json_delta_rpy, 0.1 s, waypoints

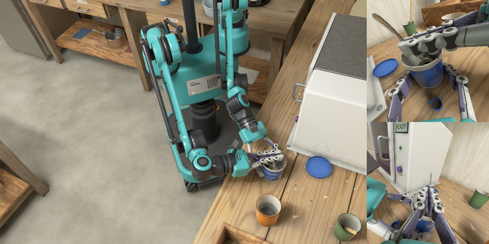R 710 63 99, 8 98 -16, 100 -9 0, 1. L 705 51 26, 88 13 -46, 14 -99 -1, 72. Camera 1207 -284 1014, -64 8 -77, 28 95 -13

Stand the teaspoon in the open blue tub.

{"right": {"position": {"x": -0.2, "y": 0.7, "z": -1.8}, "rotation": {"roll": 0.1, "pitch": 0.1, "yaw": -0.3}, "grip": 0.10}, "left": {"position": {"x": -0.1, "y": -0.7, "z": 0.0}, "rotation": {"roll": -0.4, "pitch": 0.7, "yaw": -0.1}, "grip": 0.53}}
